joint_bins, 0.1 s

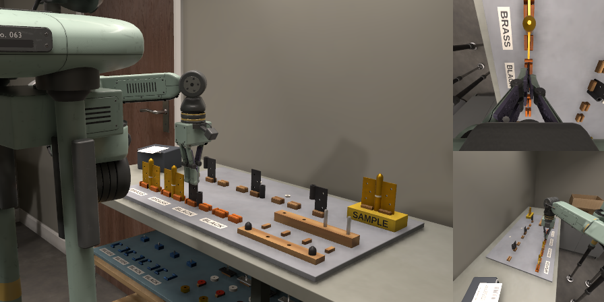R joints -80 107 71 126 65 94 46, 575 76 92, 0 0 -100, 99 -10 0, 2. Torso joints 619. Base. Camera -294 -798 425, 74 64 -21, 66 -75 2

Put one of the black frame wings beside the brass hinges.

128 128 129 128 128 128 128 0 128 128 128 128
